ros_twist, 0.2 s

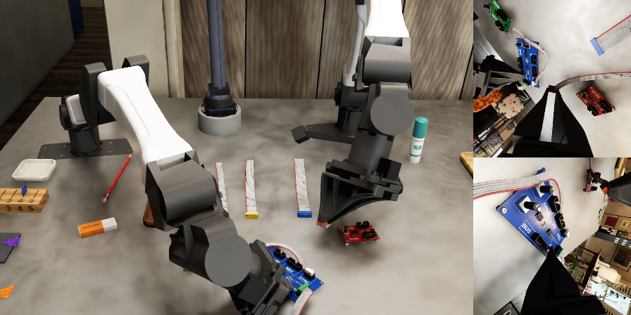R 537 26 16, 6 79 -62, -24 61 75, 0. L 445 111 60, 39 -34 -85, -36 80 -48, 14. Camera 1047 -132 550, -85 14 -52, 16 99 0

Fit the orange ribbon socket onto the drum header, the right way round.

right_twist: {linear: {x: 0.000, y: 0.000, z: 0.000}, angular: {x: 0.00, y: 0.00, z: 0.00}}
right_gripper: {position: 0.000}
left_twist: {linear: {x: 0.012, y: -0.009, z: -0.016}, angular: {x: 0.24, y: -0.33, z: -0.59}}
left_gripper: {position: 0.007}
